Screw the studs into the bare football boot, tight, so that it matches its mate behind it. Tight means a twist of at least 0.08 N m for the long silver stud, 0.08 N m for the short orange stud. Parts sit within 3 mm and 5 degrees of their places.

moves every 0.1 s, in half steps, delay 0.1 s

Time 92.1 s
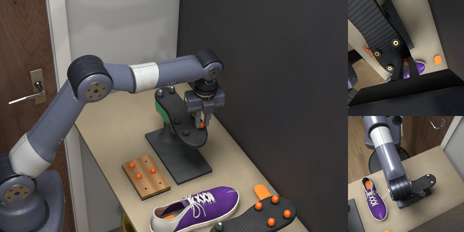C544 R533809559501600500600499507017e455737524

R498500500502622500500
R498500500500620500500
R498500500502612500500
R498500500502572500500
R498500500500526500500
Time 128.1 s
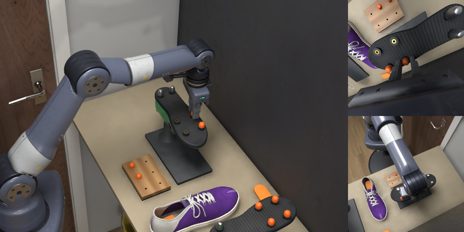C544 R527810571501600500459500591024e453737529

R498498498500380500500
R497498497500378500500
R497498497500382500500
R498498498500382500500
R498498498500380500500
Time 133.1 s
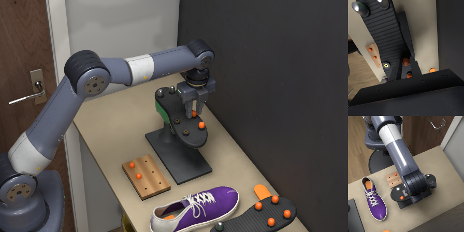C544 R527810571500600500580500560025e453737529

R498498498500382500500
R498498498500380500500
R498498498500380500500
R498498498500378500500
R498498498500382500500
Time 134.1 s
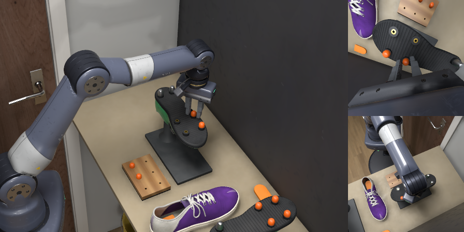C544 R527810571501600500401501514025e453737529

R498498498500380500500
R498498498500380500500
R498498498500380500500
R498498500500378500500
R498498500500388498475
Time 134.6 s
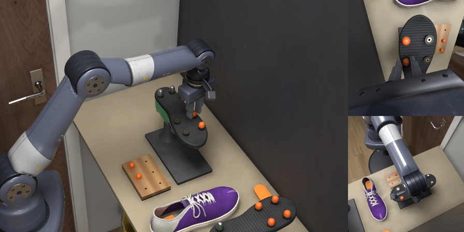C544 R527810571500600500435500424025e453738529

R498498498500430498500
R497498497500480500500
R498498498500544500500
R498498498500594500500
R498498498502618500500
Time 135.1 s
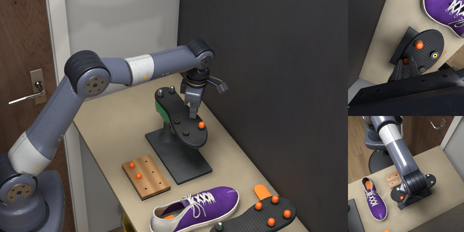C544 R527810571501600500461500408017e453737529

R498498498502620500500
R498498498500622500500
R498498498500620500500
R498498498500622500500
R498498498500618500500
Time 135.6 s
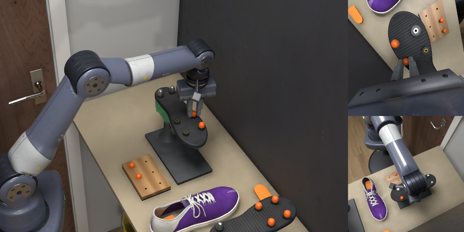C544 R527810571500600500401500485017e453737529

R498498498500622500500
R498498498500622500500
R498498498500620500500
R498498498500620500500
R498498498502620500500
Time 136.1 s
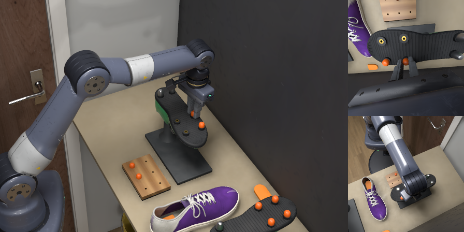C544 R527810571500600500443501582017e453737529

R498498498502618500500
R498498498500618500500
R498498498500620500500
R498498498500620498500
R498498498500620498500
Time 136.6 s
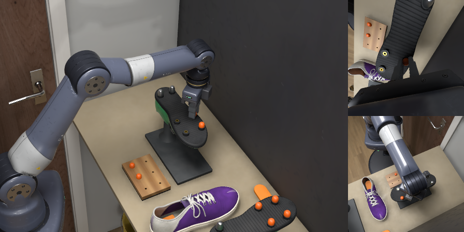C544 R527810571500600500549500587017e453738529

R498498498500622500500
R498498498500622500500
R498498498500620498500
R498498498500622498500
R498498498502620500500
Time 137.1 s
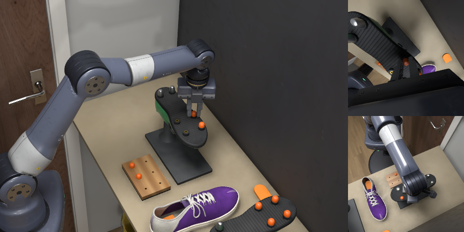C544 R527810571500600500600499493017e453737529

R498498498502612500500
R498498498500574500500
hold
hold
hold
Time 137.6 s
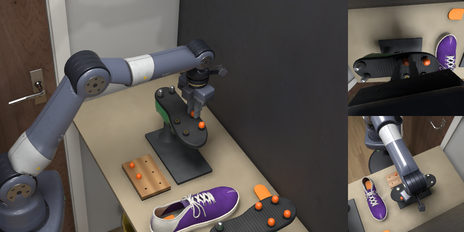C544 R527810571500600500568500426017e453737529

R498498498500502500510
R498498498500502500508
hold
hold
R497494497500492500500
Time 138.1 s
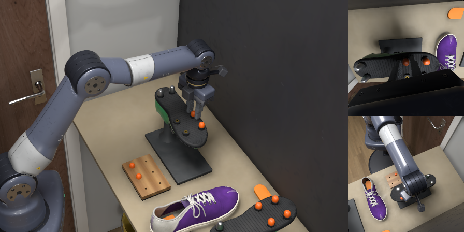C544 R527810571500600500567500426025e453738529

R497484497500482500500
R491464494501460496500
R479440485504432493500
R458436468503416484500
R436456454506416473500
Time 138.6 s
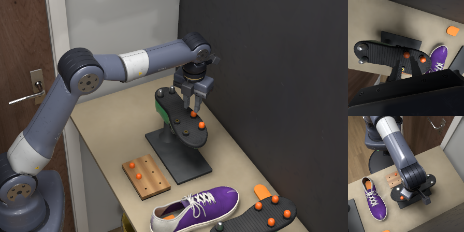C544 R524801569504600502590497457025e449734527

R422480446505418466500
R413504440500416463500
R409528437493410464500
R413550440486408472500
R425570449477412485500
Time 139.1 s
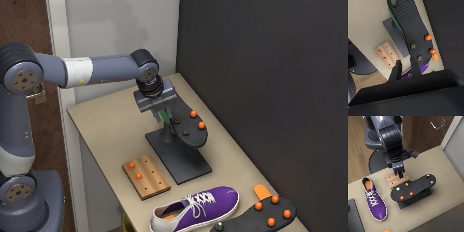C544 R502800554529595515588468534025e417717509

R436588455469408493500
R450596465467408501500
R463604474466406513500
R472608480467406521500
R484600488473406523500
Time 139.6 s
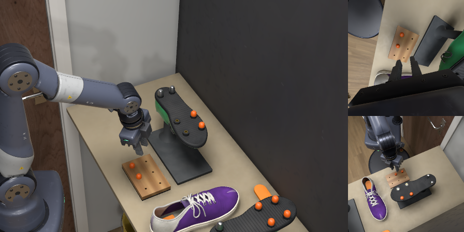C544 R488829544514599507520490597025e420718510

R490590492479406520500
R495570495489420514500
R497546497494440507500
R497526497498462502500
R498510498500482500500
